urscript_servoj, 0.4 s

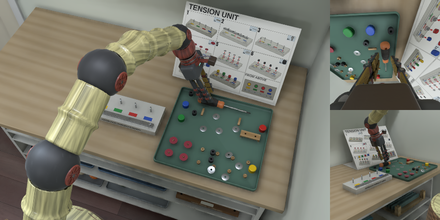R joints -7 34 23 67 -30 54 -83, 765 -20 69, 13 -40 -91, 95 31 0, 38. Torso joints 141. Camera 35 -401 1153, 44 35 -83, 60 -80 -3
servoj([-0.1258, 0.5879, 0.4073, 1.1765, -0.5272, 0.9460, -1.4466])
rq_move(182)
set_torso([0.141])

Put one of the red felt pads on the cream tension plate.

servoj([-0.1152, 0.6309, 0.4225, 1.1599, -0.5442, 0.9100, -1.4212])
